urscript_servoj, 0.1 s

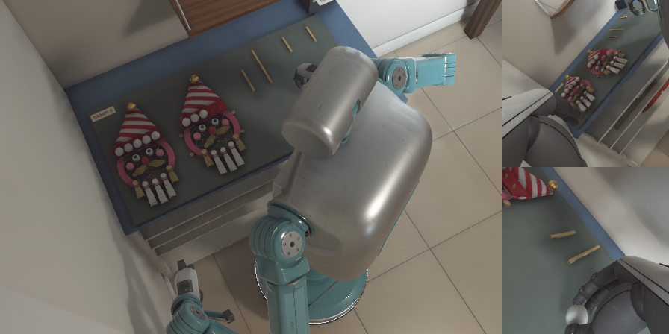R joints -34 50 1 132 8 -59 55, 301 -362 66, 0 0 -100, 97 -26 0, 21, tips 15 27 124, 24 63 126, 6 63 125. L joints -41 34 78 140 102 -98 -37, 179 409 281, 0 0 -100, -77 64 0, 96, tips 15 12 123, 21 -106 124, 4 -106 125. Torso joints 367. Base. Camera -78 497 1553, 23 -32 -92, -84 -55 -2
servoj([-0.5916, 0.8641, 0.0221, 2.2985, 0.1363, -1.0276, 0.9614]) # right
rq_move(198) # right
set_thumb([0.015, 0.027, 0.124]) # right
set_index([0.024, 0.063, 0.126]) # right
set_middle([0.006, 0.063, 0.125]) # right
servoj([-0.7113, 0.5868, 1.3549, 2.4381, 1.7764, -1.7163, -0.6426]) # left
rq_move(0) # left
set_thumb([0.015, 0.012, 0.123]) # left
set_index([0.021, -0.106, 0.124]) # left
set_middle([0.004, -0.106, 0.125]) # left
set_torso([0.367])
set_base([0.000, 0.000, 0.0000])

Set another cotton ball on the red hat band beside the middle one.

servoj([-0.3070, 0.7820, -0.1762, 2.2743, 0.1097, -1.2033, 0.9278]) # right
rq_move(237) # right
set_thumb([0.016, 0.035, 0.123]) # right
set_index([0.023, 0.058, 0.125]) # right
set_middle([0.006, 0.061, 0.124]) # right
servoj([-0.7112, 0.5864, 1.3547, 2.4372, 1.7765, -1.7162, -0.6436]) # left
